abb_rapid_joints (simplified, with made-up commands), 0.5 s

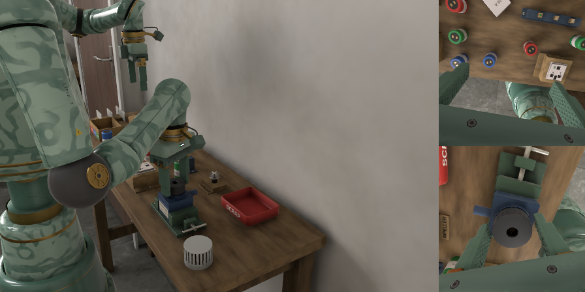R joints 8 23 -34 117 151 136 -131, 305 -167 89, 0 0 -100, -86 -51 0, 59. L joints 57 52 -64 131 115 -126 117, 333 208 255, 1 0 -100, 0 -100 0, 110. Torso joints 451. Camera 47 -898 510, 42 82 -39, 89 -46 0
T_ROB_R: MoveAbsJ [7.5,22.6,-34.1,117.0,151.1,136.1,-130.5], v10, fine, tool0;
T_ROB_R: g_MoveTo 59.1;
T_ROB_L: MoveAbsJ [56.6,51.6,-63.7,130.9,115.4,-126.3,116.8], v10, fine, tool0;
T_ROB_L: g_MoveTo 110.0;
Set_torso [451.0];

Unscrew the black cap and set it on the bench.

T_ROB_R: MoveAbsJ [1.6,11.5,-23.7,116.8,133.4,144.5,-96.7], v100, fine, tool0;
